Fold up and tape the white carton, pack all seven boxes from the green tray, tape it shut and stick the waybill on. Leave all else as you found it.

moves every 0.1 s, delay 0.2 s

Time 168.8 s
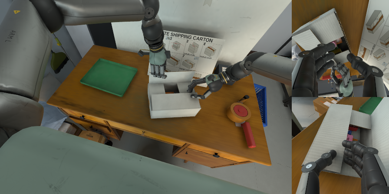C557 R564640347424564493467470589016t500482645i523514646m500516646r477516646e620555281 L521617366527596504532487594027t500524644i523480646m500479646r477479646e434537338 E515557

R497503492532476502500t500492500m500502500r500502500 L496517507498482496500
R498503490530476502500t500492501 L504525505499490498500t500498500i500502500m500503500r500503500
R499503490525480502500t500492502 L508526503499496499500t500496500i500504500m500505500r500505500
R499502491522483501500t500491503 L507519501
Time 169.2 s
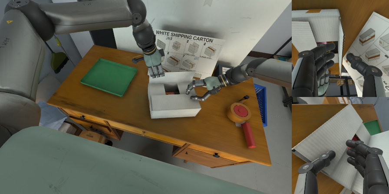C557 R563641345424564496443435550024t500480642i523521647m500522646r477523646e624552278 L517622370532594511497489599026t500523645i523479646m500479647r477479646e425543337 E515557

R499501490520483501500t500490503 L503508500t500496500i500504500r500504500
R499501492515487501500t500490504 Lt500496500i500504500m500505500r500505500
R499502495507494501500t500490504 Li500504500m500505500r500505500
Rt500490504 Lt500496500i500505500m500505500r500505500
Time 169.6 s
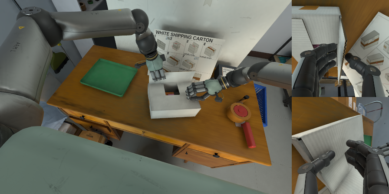C557 R562641342424564497436424511026t500479643i523522646m500522646r477522647e625549276 L519628371533594511495490599018t500519644i523483646m500484647r477484646e428548337 E515557

R500503497500500500500t500490504 Lt500496500i500505500m500505500r500505500
R499503497t500489504 Li500505500m500505500r500505500
Lt500496500i500505500m500505500r500505500
Rt500488503 Lt500496501i500505500m500505500r500505500
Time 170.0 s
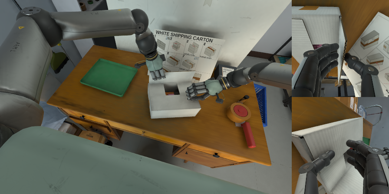C557 R563641341424564497436424506026t500478644i523522646m500522646r477522647e626548276 L519628371533594511495490599008t500515644i523489646m500489647r477489647e428548337 E515557

Rt500488503 Lt500501500i500505500m500505500r500504500
Lt500499500i500500499m500501500r500501500
Rt500487503 Lt500494497i500502498m500503498r500502498
Lt500487494i500504497m500505497r500505497
Rt500487502 Lt500485492i500507497m500506496r500506496
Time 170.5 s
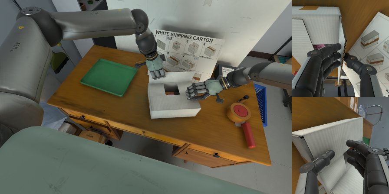C557 R563641341424564497435424506026t500478645i523522646m500522646r477522647e626548276 L519628371533594511495490599001t500513645i523493646m500494646r477495646e428548338 E515557

Rt500486502 Lt500486494m500506497
Lm500507497r500506497
Lr500506498
hold
Rt500486502 Li500507497
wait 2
L499499498502500500500
L499499496503500500500e498498500
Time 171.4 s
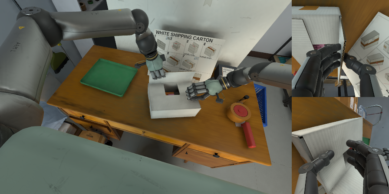C557 R562641341424564497436424506027t500477644i523522646m500522646r477522647e626548276 L519628371533594511495490599000t500511644i523493646m500494646r477495646e428548338 E515557

L500501491508500500500e496496499
Rt500486503e498505502 L500503486513500501500e495500499
L500505480517500501500e496505499
L500507479519500501500e500505500
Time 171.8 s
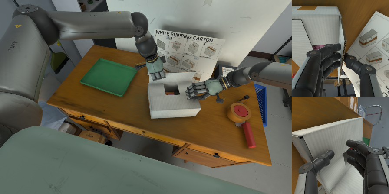C557 R562640341424564497436424506027t500477644i523522646m500522646r477522647e626548275 L519628369532593519495481598000t500511644i523494645m500495646r477496646e426546337 E515557

L501510478521500501500
L501512477521500501500
L501514478521500501500
L501515481520500501500
